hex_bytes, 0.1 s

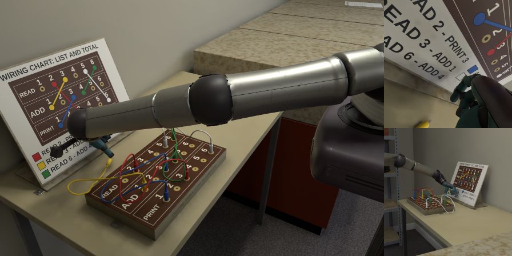R -268 570 804, 34 89 31, -54 -9 84, 33, tips 16 12 117, 16 78 111, 6 43 74, -10 41 66, -22 39 60. Base. Camera 612, 0 52 85, 100 0 0

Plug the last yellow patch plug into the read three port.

80B7EF7FA793827743C3D8078467F98097BC802800800800800800800800800800800800800
